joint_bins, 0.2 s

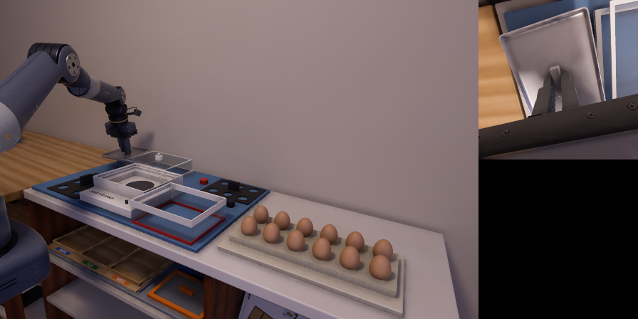R joints -25 68 36 -4 64 19, 694 277 72, 21 2 -98, 13 -99 1, 11. Torso joints 547. Base. Camera -143 -667 426, 85 44 -29, 47 -88 6

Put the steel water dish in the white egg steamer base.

133 103 151 130 130 118 0 128 128 128 128
